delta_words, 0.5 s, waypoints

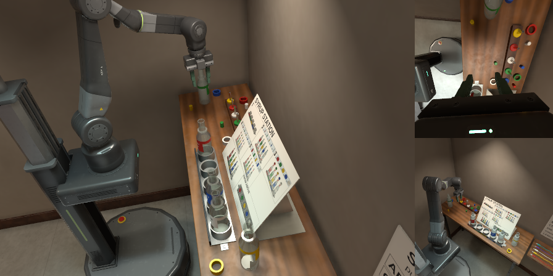R -99 655 1134, 0 100 0, 96 0 29, 51. Base. Camera 892, -7 65 76, 99 11 0

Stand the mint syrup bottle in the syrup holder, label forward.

R left 13 down 14 away 199 ccw 6 B500500500
